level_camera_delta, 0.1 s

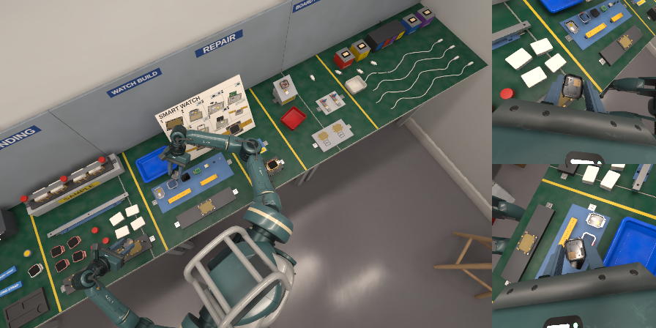R -341 1180 382, -23 80 -56, -92 0 39, 38. L -517 1181 79, 32 72 62, 93 -9 -36, 39. Base. Camera 2159, -2 94 34, 100 2 0

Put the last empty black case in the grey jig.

R503499499500494500496 L500500500500500500497 B500500500
